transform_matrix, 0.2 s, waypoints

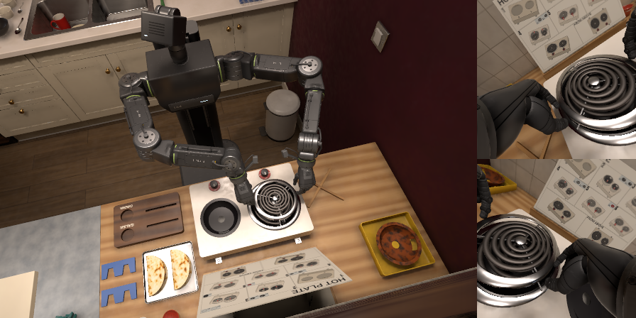R 581 147 987, -8 21 -97, 100 0 -8, 13, tips 13 21 104, 12 57 106, 5 36 62, -8 34 56, -18 33 50. L 585 323 986, -9 -20 -98, -100 2 8, 13, tips 13 -21 105, 12 -58 105, 5 -36 63, -9 -34 56, -18 -33 50. Base. Camera 999 54 2030, -50 7 -87, 24 97 -6
right matrix: 0.018 0.996 -0.083 0.581 0.978 0.000 0.207 0.147 0.206 -0.085 -0.975 0.987; gripper: 0.013; thumb: 0.013 0.021 0.104; index: 0.012 0.057 0.106; middle: 0.005 0.036 0.062; ring: -0.008 0.034 0.056; little: -0.018 0.033 0.050
left matrix: -0.007 -0.996 -0.086 0.585 -0.979 0.025 -0.200 0.323 0.202 0.083 -0.976 0.986; gripper: 0.013; thumb: 0.013 -0.021 0.105; index: 0.012 -0.058 0.105; middle: 0.005 -0.036 0.063; ring: -0.009 -0.034 0.056; little: -0.018 -0.033 0.050
base: 0.000 0.000 0.000

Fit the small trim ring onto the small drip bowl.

right matrix: 0.015 0.996 -0.085 0.581 0.978 0.003 0.208 0.149 0.208 -0.086 -0.974 0.989; index: 0.013 0.058 0.105; middle: 0.005 0.036 0.063; little: -0.017 0.033 0.050
left matrix: -0.009 -0.996 -0.088 0.585 -0.979 0.027 -0.203 0.321 0.204 0.084 -0.975 0.987; index: 0.012 -0.057 0.105; little: -0.018 -0.033 0.051
